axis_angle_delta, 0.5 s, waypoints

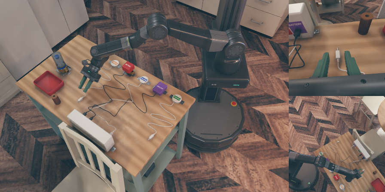R 277 -832 69, 69 -47 -55, -57 -82 0, 32. Base. Camera 1110 -335 1202, -57 -10 -81, -8 99 -6

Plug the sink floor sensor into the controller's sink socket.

position: 3.1 -2.2 -5.3; rotation: -0.77 -0.59 0.25 0.3
base: 0.0 0.0 0.0
